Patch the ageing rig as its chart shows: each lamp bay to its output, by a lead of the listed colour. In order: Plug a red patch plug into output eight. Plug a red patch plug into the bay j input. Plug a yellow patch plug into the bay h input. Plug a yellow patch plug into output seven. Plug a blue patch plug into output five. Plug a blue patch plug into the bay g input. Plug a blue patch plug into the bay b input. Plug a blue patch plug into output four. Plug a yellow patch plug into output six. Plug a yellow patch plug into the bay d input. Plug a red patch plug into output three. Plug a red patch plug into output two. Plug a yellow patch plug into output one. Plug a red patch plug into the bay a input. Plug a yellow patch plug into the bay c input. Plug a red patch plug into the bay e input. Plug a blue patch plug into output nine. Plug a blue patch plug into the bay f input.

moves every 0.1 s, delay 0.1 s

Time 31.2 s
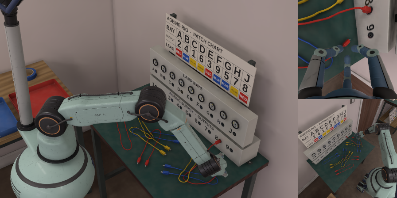C539 R580829525533572561593465490025t500480647i517510647m482510647e504717499

hold
R500500500
R501502501
R504511508500499500500
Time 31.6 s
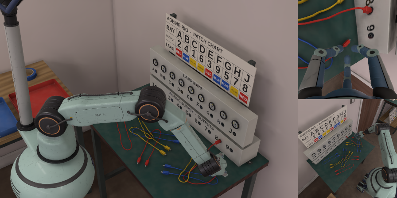C539 R580829525534572561593465490025t500480647i517510647m482510647e504717500

R507519514
R508519517
R507513515500500500500
R505509510
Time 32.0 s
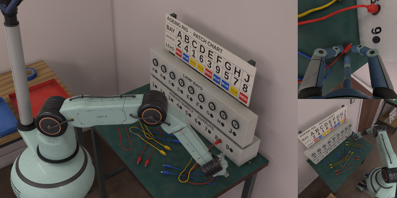C539 R583836531533572561593465491025t500480647i517510647m482510647e506724503

R503508505
R501508503
R501509502t500502502i496498500m503497500
R502508502500500500500t500501502m503496500
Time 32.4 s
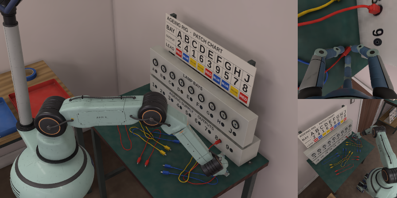C539 R584837532533572561593465491022t500483645i517510647m484512646e507726504

Rt500501502i495497500m503496500
Rt500501502i495497500m503496500
Rt500496502i495497500m498499500
Ri495497500
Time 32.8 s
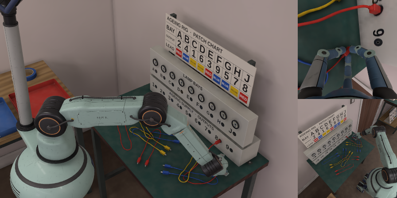C539 R583837533532572562593466491012t500487645i512507647m487510647e507727504

Ri495497500
Rt500497502i498499499m499498500
Rt500501500i494497496m504496498
Rt500503499i492496495m506495497
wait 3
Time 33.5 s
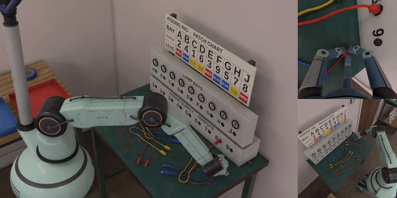C539 R584837533533571562593465491010t500487645i510505647m487509646e507727504

R501504501
R500501501
R498497499
R494493496t500504499i491496496m507495497
R491489494t500505498i494497497m508494496
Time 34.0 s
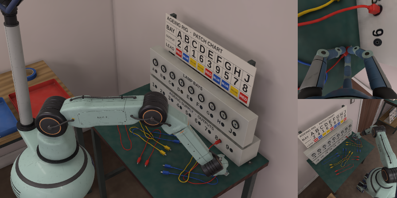C539 R584837533533572562593465491008t500486645i507504645m487508646e507726504

R490487494i501500500m506495497
R493492496
Rm505494497
hold
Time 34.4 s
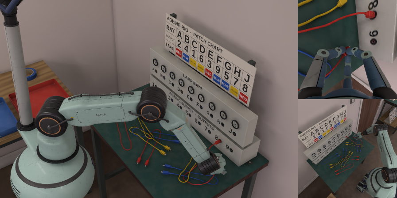C539 R580832530533572561593465491006t500486645i505502644m489509646e505719503

hold
R493490495502502501500t500506497i499499500m506492496
R486480490503505500500t500511495i494496497m511489493
R485474491505509499500t500512494i493495496m512488491
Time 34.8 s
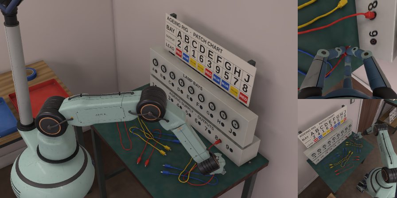C539 R579831530533571562593466489006t500486645i505502644m489508646e505717502

R487473495508513499500i493495496m512487491
R490469498508514498500
R493466501508515497500t499512494i495496497
R497465506507515495500m512487491
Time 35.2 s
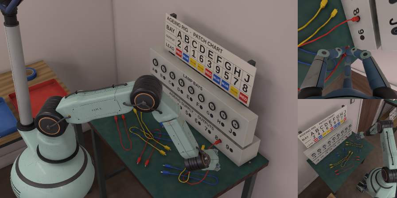C539 R574818527546564561589465470004t500487645i503501644m489508645e500703501

R502464510506514493500
R508467514505513491500
R515474517503512491500t499513493i496497497m512486490
R522484520502510493500t499513493i497497498
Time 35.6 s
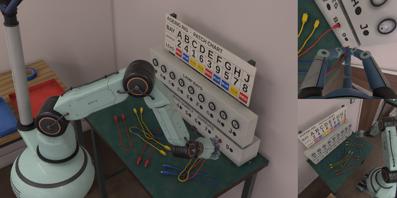C539 R575802531565553555576461448004t500487645i503501644m489508645e494692506

R526492521502507494500t499515492i494495497m514484489
R524498517t499516491i493494495m516483487
R519500513t499518489i491493493m518482485
R510500507t499519489
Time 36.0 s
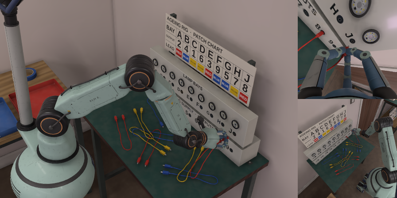C539 R586798539574546548567456440004t500487645i503501644m488507645e495693513

Rt499514492i499498499m513486490
Rt499513493i500499500m513485490
Rt499514492
Rt499514492
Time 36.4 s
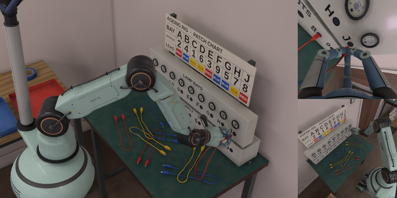C539 R588798541574546548566456440004t500487645i503501644m488507645e496694514

R501500500t499515492
R503500501
R504499502499500501500
R504499503
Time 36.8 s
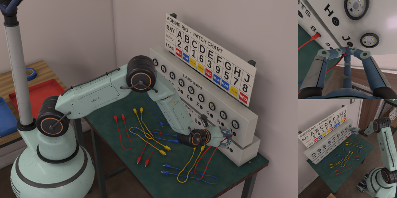C539 R589797541574546548566456440004t500487645i504501644m488507646e496694514

R504499502t499514492m513484489
R504500502
R504501503
R504501503
